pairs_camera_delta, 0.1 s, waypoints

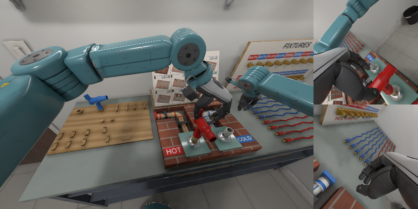R 447 19 545, 0 73 68, 96 -19 21, 11, tips 16 34 124, 24 60 125, 7 60 125. L 164 36 341, 0 73 68, -100 3 -2, 48, tips 16 -15 124, 24 -78 125, 6 -79 125. Base. Head 0 43. Camera 508, 0 -73 -68

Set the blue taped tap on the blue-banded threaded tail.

R: position x=+0 y=+0 z=+0 thumb thumb_x=+0 thumb_y=+0 thumb_z=+0 index index_x=+0 index_y=+0 index_z=+0 middle middle_x=+0 middle_y=-1 middle_z=+0 | L: position x=-50 y=-21 z=+14 rotation rx=+0.1 ry=-7.0 rz=-6.4 grip=+1 thumb thumb_x=+0 thumb_y=+0 thumb_z=+0 index index_x=+0 index_y=+0 index_z=+0 middle middle_x=+0 middle_y=-1 middle_z=+0 | base forward=+0 left=+0 turn_left=+0.0
